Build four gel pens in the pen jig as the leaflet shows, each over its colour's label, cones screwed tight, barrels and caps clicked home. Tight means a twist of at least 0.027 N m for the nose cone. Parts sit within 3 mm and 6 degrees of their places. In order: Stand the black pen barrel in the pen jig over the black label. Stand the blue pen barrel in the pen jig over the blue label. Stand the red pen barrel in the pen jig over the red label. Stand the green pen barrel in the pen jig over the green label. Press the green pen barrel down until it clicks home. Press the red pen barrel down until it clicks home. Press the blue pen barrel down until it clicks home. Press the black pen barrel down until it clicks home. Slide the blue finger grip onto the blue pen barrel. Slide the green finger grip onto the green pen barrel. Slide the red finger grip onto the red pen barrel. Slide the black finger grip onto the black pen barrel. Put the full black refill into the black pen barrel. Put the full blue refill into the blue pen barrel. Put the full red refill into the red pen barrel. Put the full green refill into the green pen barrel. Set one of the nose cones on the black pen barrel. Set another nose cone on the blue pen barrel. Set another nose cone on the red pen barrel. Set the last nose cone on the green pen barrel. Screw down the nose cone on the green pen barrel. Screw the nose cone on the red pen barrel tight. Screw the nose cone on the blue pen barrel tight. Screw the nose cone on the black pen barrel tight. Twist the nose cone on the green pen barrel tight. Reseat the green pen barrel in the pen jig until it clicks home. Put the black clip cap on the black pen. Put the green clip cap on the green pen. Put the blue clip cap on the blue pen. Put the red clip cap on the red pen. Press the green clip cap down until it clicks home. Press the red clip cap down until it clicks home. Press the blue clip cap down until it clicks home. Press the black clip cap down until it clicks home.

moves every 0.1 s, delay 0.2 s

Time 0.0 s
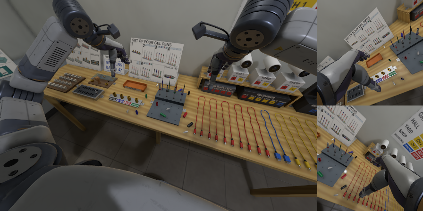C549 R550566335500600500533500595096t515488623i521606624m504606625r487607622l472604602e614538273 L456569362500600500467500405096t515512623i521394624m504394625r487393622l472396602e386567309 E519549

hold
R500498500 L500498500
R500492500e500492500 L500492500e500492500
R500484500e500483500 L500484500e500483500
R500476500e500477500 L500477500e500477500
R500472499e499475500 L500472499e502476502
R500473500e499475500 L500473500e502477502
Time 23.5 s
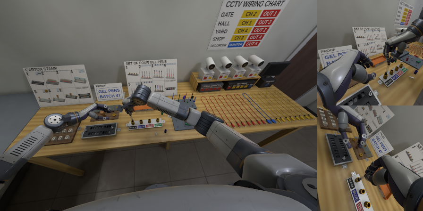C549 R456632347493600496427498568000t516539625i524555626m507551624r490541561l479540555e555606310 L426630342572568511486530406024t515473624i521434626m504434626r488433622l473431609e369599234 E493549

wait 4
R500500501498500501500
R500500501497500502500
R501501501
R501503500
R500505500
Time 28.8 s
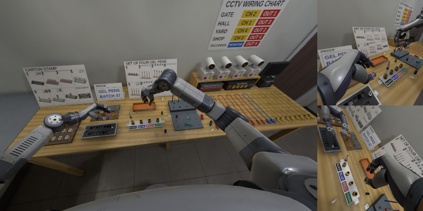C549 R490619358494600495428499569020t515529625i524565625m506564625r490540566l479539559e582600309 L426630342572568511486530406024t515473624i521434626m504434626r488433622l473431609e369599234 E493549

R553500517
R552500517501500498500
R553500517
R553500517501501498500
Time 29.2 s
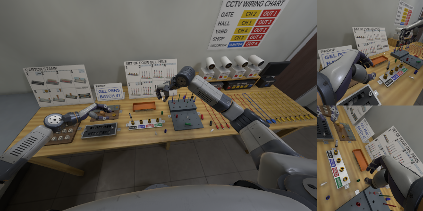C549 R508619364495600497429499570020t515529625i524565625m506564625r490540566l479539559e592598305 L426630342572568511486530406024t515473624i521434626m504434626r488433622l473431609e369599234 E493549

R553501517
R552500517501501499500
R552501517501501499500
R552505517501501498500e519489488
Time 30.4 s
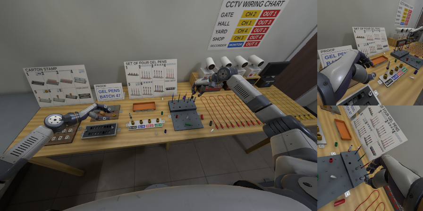C549 R566628383499600500430500571020t515529625i524565625m506564625r490540566l479539559e613591292 L426630342572568511486530406024t515473624i521434626m504434626r488433622l473431609e369599234 E493549

hold
hold
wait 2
R499510500
R498519499501500499500
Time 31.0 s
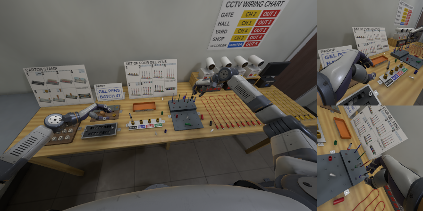C549 R567628383500600500430500571020t515529625i524565625m506564625r490540566l479539559e613591292 L426630342572568511486530406024t515473624i521434626m504434626r488433622l473431609e369599234 E493549

R499524499
R500521500
R500518501
R499513500
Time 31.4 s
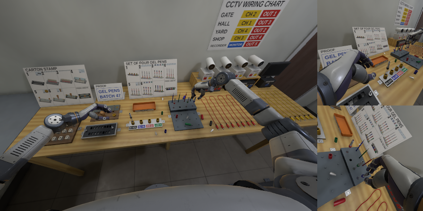C549 R567635383500600501430500571020t515529625i524565625m506564625r490540566l479539559e613593291 L426630342572568511486530406024t515473624i521434626m504434626r488433622l473431609e369599234 E493549

hold
R500502500
hold
hold
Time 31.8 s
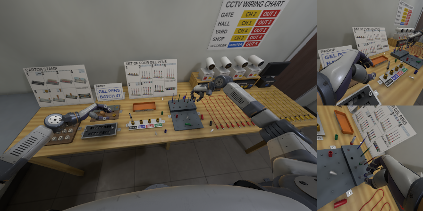C549 R567640383500600501430500571020t515529625i524565625m506564625r490540566l479539559e612595290 L426630342572568511486530406024t515473624i521434626m504434626r488433622l473431609e369599234 E493549

hold
Rt500505500i500496500m500495500
hold
Rt500505500i500495500m500495500
Rt500505500i500495500m500495500
Rt500505500i500495500m500495500
Rt500505500i500495500m500495500
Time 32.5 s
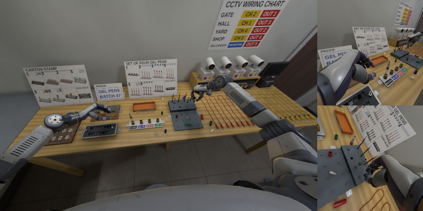C549 R567640383500600501430500571010t515535625i524560625m506559625r490540566l479539559e612595291 L426630342572568511486530406024t515473624i521434626m504434626r488433622l473431609e369599234 E493549

Rt500505500i500495500m500495500
Rt500502500i499499500m500499500
Rt500506498i499499499m500499499r500500499l500500499
Rr500500497l501501498
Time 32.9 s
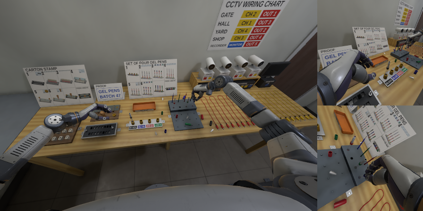C549 R567640383500600501430500571002t515538625i524555626m507554626r490540566l479539559e612595291 L426630342572568511486530406024t515473624i521434626m504434626r488433622l473431609e369599234 E493549

Ri499498499l501500497
Rt500504498i499497499m499497498r500500497l501500498
Rr500501498l500501498
hold
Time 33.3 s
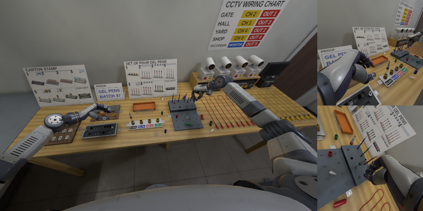C549 R567640383500600501430500571001t515540625i524556626m507555626r490540563l479539557e612595291 L426630342572568511486530406024t515473624i521434626m504434626r488433622l473431609e369599234 E493549

hold
R499483499
R497467496
R487461485
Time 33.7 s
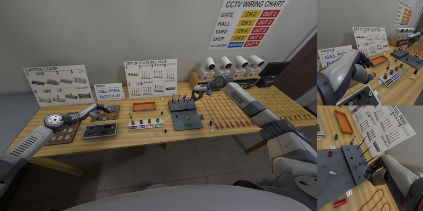C549 R567640383500600501430500571001t515539624i524556625m506554625r490541562l479540555e612595291 L426630342572568511486530406024t515473624i521434626m504434626r488433622l473431609e369599234 E493549

R475469471
R468473463
R466475462
R465476461
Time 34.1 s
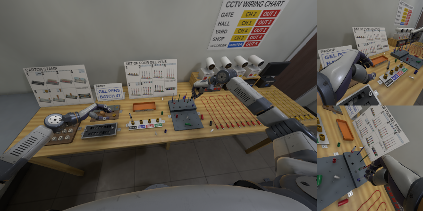C549 R561627377501600501430500571000t515540624i523556625m506553624r490541562l479540555e616591289 L426630342572568511486530406024t515473624i521434626m504434626r488433622l473431609e369599234 E493549

R465478461e505494498
R461480463e500496504
R458484466
R453489471
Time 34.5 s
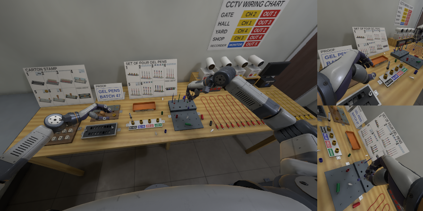C549 R545616359501600501430499572000t515540624i524556625m506553624r490541562l479540555e619589287 L426630342572568511486530406024t515473624i521434626m504434626r488433622l473431609e369599234 E493549

R449494475499499500500
R446497478499498500500
R445500480499498500500
R445501481500498500500
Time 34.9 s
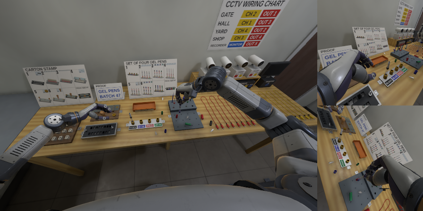C549 R526611348501600501430500571000t515540624i524556625m506553624r490541562l479540555e609592295 L426630342572568511486530406024t515473624i521434626m504434626r488433622l473431609e369599234 E493549

R445502482500498500500
R446507488
R446514496500499501500
R449521505m501500500r500500499
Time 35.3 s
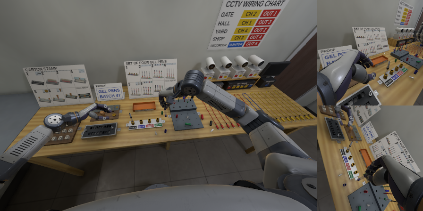C549 R504612340501600500428500569000t515540624i524556625m506553624r490541562l479540555e592598305 L426630342572568511486530406024t515473624i521434626m504434626r488433622l473431609e369599234 E493549

R452527512
R455530516
R458530517
R467524515
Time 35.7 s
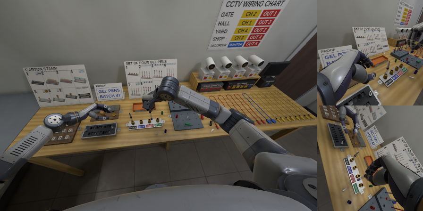C549 R483621343500600500427500569000t515540624i524556625m507554625r490541561l479540555e574603310 L426630342572568511486530406024t515473624i521434626m504434626r488433622l473431609e369599234 E493549

R477517511
R489509506
hold
hold
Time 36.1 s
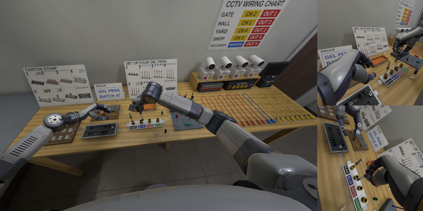C549 R471629348501600500427500569000t515540624i524556625m507554625r490541561l479540555e566605310 L426630342572568511486530406024t515473624i521434626m504434626r488433622l473431609e369599234 E493549

hold
hold
hold
hold
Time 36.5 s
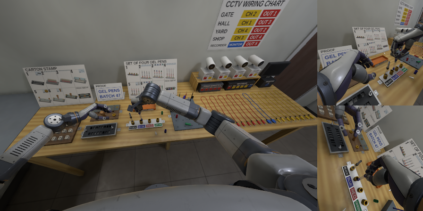C549 R470630348500600501427500569000t515540624i524556625m507554625r490541561l479540555e565605310 L426630342572568511486530406024t515473624i521434626m504434626r488433622l473431609e369599234 E493549

R501500500500500503500
R501501500500500505500
R502501500500500506500
R501501500500500505500
hold
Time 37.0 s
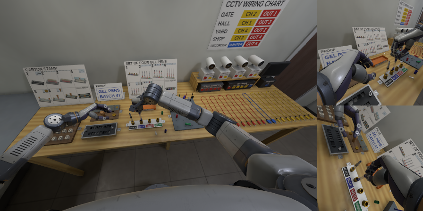C549 R470630348495600501427496569000t515540624i524556625m507554625r490541561l479540555e567607309 L426630342572568511486530406024t515473624i521434626m504434626r488433622l473431609e369599234 E493549

hold
Rt501504499i500498499m499498499
hold
hold
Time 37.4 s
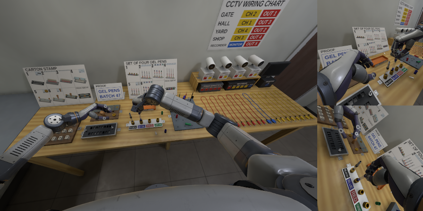C549 R470630348492600501428494569000t515540624i524556625m507554625r490541561l479540555e568607308 L426630342572568511486530406024t515473624i521434626m504434626r488433622l473431609e369599234 E493549

hold
hold
R500502500501500500500
R500504500
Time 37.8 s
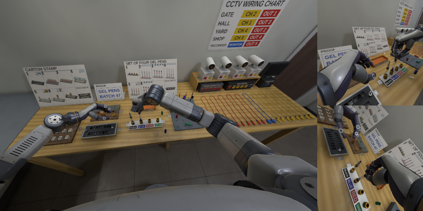C549 R470630348492600501428494569000t515540624i524556625m506553624r490541561l479540555e568607308 L426630342572568511486530406024t515473624i521434626m504434626r488433622l473431609e369599234 E493549

R500505500
R500505500
R500505500
R500504500
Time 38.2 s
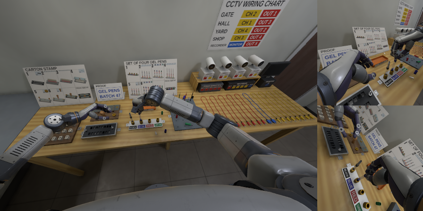C549 R470632348492600502428493569000t515540624i524556625m506553624r490541561l479540555e568608307 L426630342572568511486530406024t515473624i521434626m504434626r488433622l473431609e369599234 E493549

hold
R500501500
hold
hold
hold
